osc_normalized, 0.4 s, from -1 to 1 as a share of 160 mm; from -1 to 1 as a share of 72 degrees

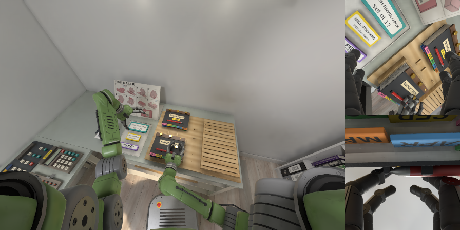R 433 -32 122, 92 -23 -32, 24 97 0, 28, tips 19 -22 146, 18 22 147, -18 20 146, -18 -20 146. L 570 240 235, 24 -28 -93, 59 -72 37, 126, tips 18 74 147, 18 -74 147, -18 -74 147, -18 74 147. Base. Camera 109 0 837, 63 -1 -77, -1 -100 0

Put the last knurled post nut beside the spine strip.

[0.005, -0.004, 0.032, 0.005, 0.022, -0.006, 0.56, 0.000, 0.000, 0.000, 0.000, 0.000, 0.000, 0.000, 0.008, 0.003, 0.000, -0.008, 0.001, 0.000, 0.000, 0.000, 0.000, 0.000, 0.000, -1.00, 0.000, 0.000, 0.000, 0.000, 0.000, 0.000, 0.000, 0.000, 0.000, 0.000, 0.000, 0.000, 0.000, 0.000, 0.000]
